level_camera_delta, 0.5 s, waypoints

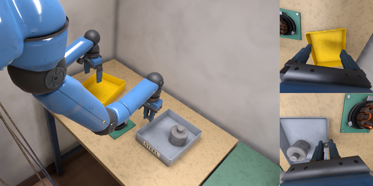R 128 833 845, 1 100 2, -83 0 55, 20. L -173 778 1073, 0 100 0, -71 0 70, 94. Base. Camera 1810, 6 63 77, 99 -10 0

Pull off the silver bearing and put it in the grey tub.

R546588487500516499480 L500500500 B500500500
